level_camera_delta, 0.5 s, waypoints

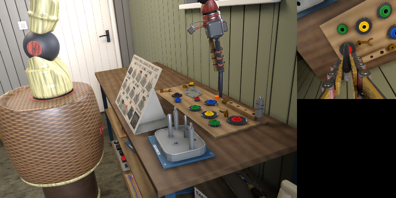R 259 236 893, 18 98 -1, 8 -1 100, 14. Base. Camera 494, -4 36 93, 100 10 0

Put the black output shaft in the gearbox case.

R365468391500500501493 B500500500
